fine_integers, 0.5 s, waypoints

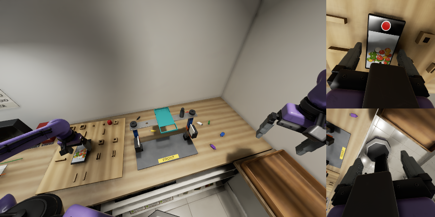R 407 -288 357, 0 0 -100, -34 -94 0, 94. L 341 561 44, 0 0 -100, 41 -91 0, 88. Base. Camera 131 19 683, 71 17 -69, 23 -97 0
40664,-28809,35713,30934,-5430,64,9400,34078,56146,4389,30701,6514,-31,8844,0,0,0

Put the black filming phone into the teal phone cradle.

40645,-28791,35730,31020,-5235,-9,9400,34144,56094,3713,30798,6470,0,4844,0,2,-3
